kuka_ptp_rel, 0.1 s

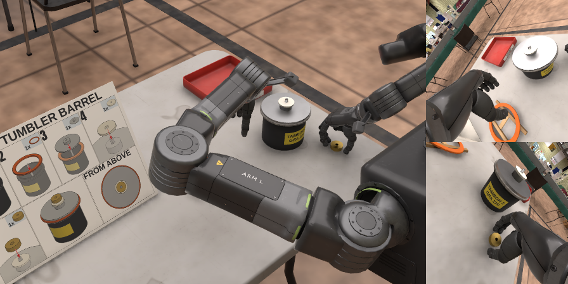R joints 112 63 -123 138 36 -63 82, 417 -211 15, 1 -4 -100, 99 17 0, 43, tips 15 16 124, 24 73 125, 6 75 125, -10 42 59, -22 41 53. L joints 115 31 -98 104 75 -62 49, 541 32 148, -2 3 -100, -87 49 3, 60, tips 15 -9 125, 21 -84 125, 4 -85 125, -13 -85 122, -27 -87 109. Torso joints 164. Base. Camera -256 828 1062, 56 -50 -66, -66 -75 1

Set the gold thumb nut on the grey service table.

R: PTP_REL {A1 0.30, A2 0.09, A3 0.13, A4 0.13, A5 0.43, A6 -0.11, A7 -0.20}
R: GRIP(45.9)
R: SET_index({index_x 0.0, index_y 1.7, index_z 0.0})
R: SET_middle({middle_x 0.0, middle_y 1.4, middle_z 0.0})
R: SET_ring({ring_x 0.0, ring_y -0.5, ring_z 2.2})
R: SET_little({little_x 0.2, little_y -0.2, little_z 1.4})
L: GRIP(59.6)
